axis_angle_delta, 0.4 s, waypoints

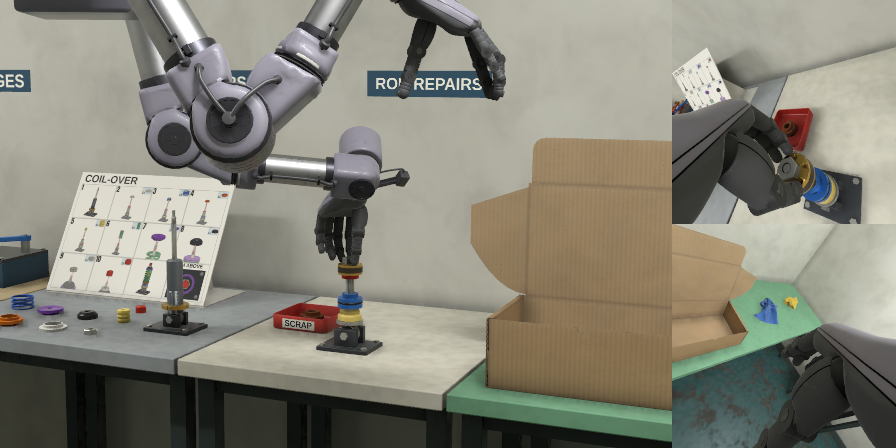R 480 -199 1263, 0 0 -100, 100 0 0, 96, tips 15 -12 123, 26 105 124, 5 106 125, -16 106 122, -40 102 103. L 417 332 953, 1 -1 -100, 19 -98 1, 31, tips 15 -24 124, 23 -70 125, 5 -70 125, -13 -70 122, -33 -70 109. Base. Camera 182 -1601 1286, 11 98 -14, 99 -11 0

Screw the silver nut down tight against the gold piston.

right position: 0.0 0.0 0.0; rotation: 0.64 0.76 0.09 0.1
left position: 0.0 0.1 0.1; rotation: 0.00 0.02 1.00 33.6; gripper: 2.0; thumb: 0.0 -0.4 0.0; index: -0.1 0.7 0.0; middle: 0.0 0.8 0.0; ring: 0.0 0.8 0.0; little: 0.2 0.7 0.0
base: 0.0 0.0 0.0
